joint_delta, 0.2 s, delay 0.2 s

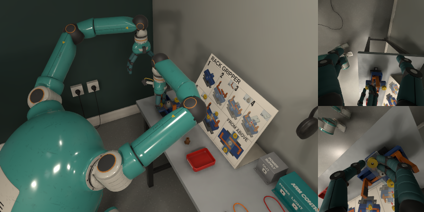R joints 141 47 -85 90 110 -90 39, 519 -15 85, -1 1 -100, 83 56 0, 26, tips 0 -22 145, 12 21 147, -12 22 147. L joints 152 63 -104 75 -61 93 22, 599 196 152, 0 0 -100, 95 -32 0, 123, tips 0 71 146, 12 -70 146, -12 -70 146. Torso joints 271. Base. Camera -137 -699 946, 51 53 -68, 72 -69 0

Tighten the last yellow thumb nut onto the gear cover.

R465494553496469464001501t500500500i500500500m500499500 L501500500500500500500499t500500500i500500500m500500500 B500500500
